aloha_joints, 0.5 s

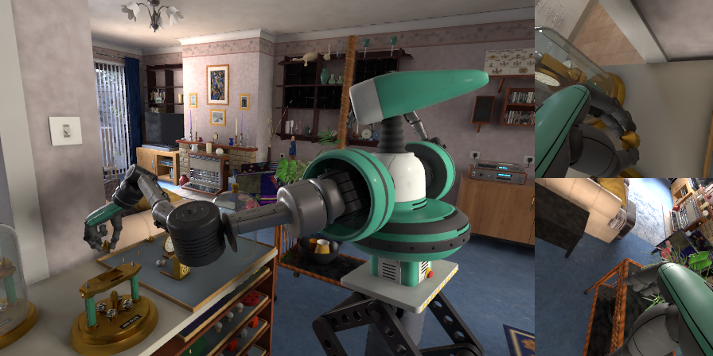R joints 108 80 -43 100 -92 113 -162, 380 -427 1282, -1 -1 -100, 100 -1 -1, 96, tips 15 -12 123, 21 106 124, 4 106 125, -13 107 122, -28 104 102. L joints 65 66 -50 81 41 -83 68, 568 539 954, 1 0 -100, -51 -86 -1, 14, tips 14 -31 125, 24 -61 125, 7 -59 126, -10 -43 56, -22 -42 51. Torso joints 247. Base. Camera -278 738 1332, 71 -67 -22, -68 -73 4
[1.141, 1.156, -0.877, 1.409, 0.723, -1.455, 1.194, 0.15, 0.014, -0.031, 0.125, 0.024, -0.061, 0.125, 0.007, -0.059, 0.126, -0.010, -0.043, 0.056, -0.022, -0.042, 0.051, 1.889, 1.391, -0.752, 1.743, -1.601, 1.965, -2.826, 1.00, 0.015, -0.012, 0.123, 0.021, 0.106, 0.124, 0.004, 0.106, 0.125, -0.013, 0.107, 0.122, -0.028, 0.104, 0.102, 0.247, 0.000, 0.000, 0.000]

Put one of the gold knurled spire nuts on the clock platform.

[0.931, 1.676, -0.855, 1.717, 1.087, -1.135, 1.037, 0.00, 0.015, -0.046, 0.121, 0.023, -0.054, 0.123, 0.006, -0.052, 0.122, -0.010, -0.043, 0.056, -0.021, -0.042, 0.051, 1.889, 1.391, -0.752, 1.743, -1.601, 1.965, -2.827, 1.00, 0.015, -0.012, 0.123, 0.021, 0.106, 0.124, 0.004, 0.106, 0.125, -0.013, 0.107, 0.122, -0.028, 0.104, 0.102, 0.247, 0.000, 0.000, 0.000]
